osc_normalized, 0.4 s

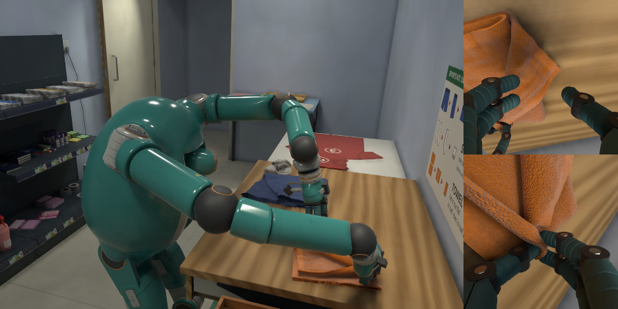R 670 -142 897, 25 67 -70, 25 66 71, 0, tips 0 -9 145, 12 6 147, -12 4 147. L 534 -51 949, 29 10 -95, 16 98 15, 44, tips 0 31 146, 12 -30 147, -12 -30 147. Base. Camera 544 -1020 1476, -26 91 -33, 96 29 3

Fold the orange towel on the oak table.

[0.000, 0.000, 0.000, 0.000, 0.000, 0.000, 1.00, 0.000, 0.000, 0.000, 0.000, 0.000, 0.000, 0.000, 0.000, 0.000, 0.088, 0.184, -0.076, -0.201, 0.029, 0.276, 0.29, 0.000, 0.000, 0.000, 0.000, 0.000, 0.000, 0.000, 0.000, 0.000, 0.000, 0.000, 0.000]
